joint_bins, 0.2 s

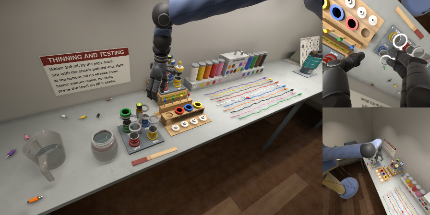R joints 112 52 -128 100 -68 9 29, 763 -442 226, 1 0 -100, -28 96 0, 61, tips 0 -43 176, 15 41 177, -15 41 178. Torso joints 832. Base. Camera 280 45 695, 53 -57 -63, -69 -72 7

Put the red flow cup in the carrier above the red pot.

119 143 132 125 126 120 80 104 128 128 128 128 128 128 128 128 128 128 128 128 128
